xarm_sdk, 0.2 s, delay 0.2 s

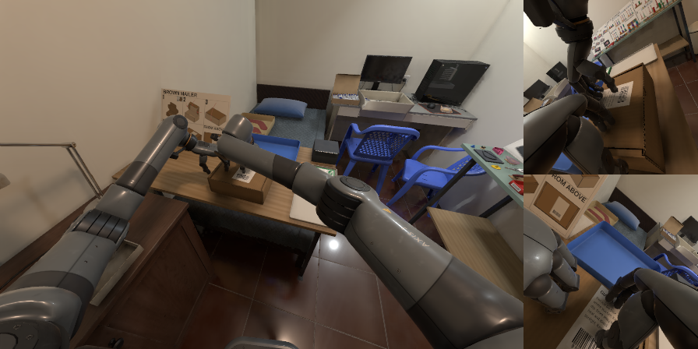R 683 118 101, -12 3 -99, 96 -23 -13, 45, tips 17 16 123, 26 78 125, 6 77 125, -15 77 121. L 665 240 90, 4 -11 -99, -32 94 -11, 56, tips 17 -11 123, 27 -83 125, 6 -82 124, -16 -84 121. Base. Head 5 42. Camera 132 7 555, 74 7 -67, 9 -100 0
right.set_servo_cartesian([682.8, 117.7, 101.1, -172.6, -0.2, 76.6])
right.set_gripper_position(394)
right.move_thumb(17.3, 16.4, 123.2)
right.move_index(26.3, 77.7, 125.0)
right.move_middle(5.6, 77.3, 124.6)
right.move_ring(-15.3, 77.0, 121.3)
left.set_servo_cartesian([664.9, 239.8, 90.2, -173.4, 0.5, -161.4])
left.set_gripper_position(493)
left.move_thumb(16.9, -10.6, 123.4)
left.move_index(26.8, -83.0, 124.7)
left.move_middle(5.6, -82.5, 124.0)
left.move_ring(-15.9, -83.6, 121.1)
base.move(0.0, 0.0, 0.0)
head.move(5.1, 41.9)

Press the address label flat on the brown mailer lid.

right.set_servo_cartesian([671.4, 79.4, 134.2, -180.3, 0.2, 76.6])
right.set_gripper_position(709)
right.move_thumb(16.7, -1.6, 123.6)
right.move_index(27.8, 95.3, 124.6)
right.move_middle(5.6, 95.3, 124.7)
right.move_ring(-16.6, 95.5, 121.3)
left.set_servo_cartesian([667.3, 266.9, 134.4, -167.0, 0.6, -154.8])
left.set_gripper_position(647)
left.move_thumb(16.9, -0.5, 123.4)
left.move_index(27.9, -92.2, 124.7)
left.move_middle(5.6, -93.7, 124.9)
left.move_ring(-16.9, -92.7, 121.1)
